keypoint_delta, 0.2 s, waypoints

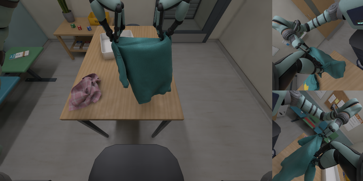R 78 154 276, 0 100 0, -99 0 14, 0, tips 13 34 104, 18 45 105, 2 42 105. L -61 152 266, 0 100 0, -100 0 1, 0, tips 15 -36 105, 19 -47 107, 4 -39 103. Base. Head 0 48. Camera 1319, 0 84 54, 100 0 0

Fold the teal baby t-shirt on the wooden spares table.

R502471494500499500500499501t505531481i498478488m503488493 L500472502499499501498500496t503462477i496530484m500508495 B500500500
